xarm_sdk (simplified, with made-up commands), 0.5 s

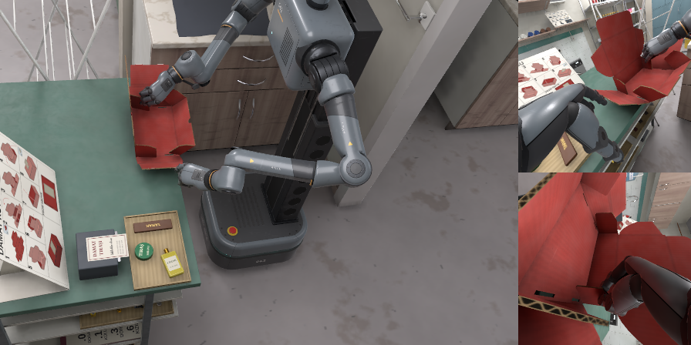R 539 -98 61, 67 -30 -68, 49 87 10, 0, tips 15 39 122, 24 51 124, 6 45 63, -14 43 57. L 443 288 107, -3 -34 -94, -87 47 -14, 59, tips 16 5 124, 28 -97 126, 6 -44 74, -13 -40 67. Base. Camera 783 1263 1580, -31 -52 -79, -95 25 20
right.set_servo_cartesian([539.2, -97.7, 60.9, 171.9, 46.2, 144.9])
right.set_gripper_position(0)
right.move_thumb(15.3, 39.4, 122.4)
right.move_index(23.8, 50.9, 124.4)
right.move_middle(5.6, 44.9, 63.4)
right.move_ring(-13.5, 42.8, 56.8)
left.set_servo_cartesian([443.3, 287.7, 107.1, -171.5, -18.1, -121.1])
left.set_gripper_position(525)
left.move_thumb(16.5, 5.4, 123.8)
left.move_index(28.2, -97.3, 125.6)
left.move_middle(5.6, -43.6, 74.5)
left.move_ring(-13.1, -40.4, 66.8)
base.move(0.0, 0.0, 0.0)

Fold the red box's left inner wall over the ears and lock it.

right.set_servo_cartesian([540.5, -99.2, 52.0, 173.0, 45.7, 145.7])
right.move_thumb(25.3, 65.4, 110.4)
right.move_index(21.8, 22.9, 108.4)
right.move_middle(5.6, 45.0, 63.5)
right.move_ring(-13.5, 42.9, 56.8)
left.set_servo_cartesian([444.8, 286.7, 74.2, -172.1, -20.9, -116.9])
left.set_gripper_position(524)
left.move_thumb(16.6, 5.3, 123.8)
left.move_index(27.6, -97.3, 125.6)
left.move_middle(5.6, -43.6, 74.6)
left.move_ring(-13.1, -40.4, 66.9)
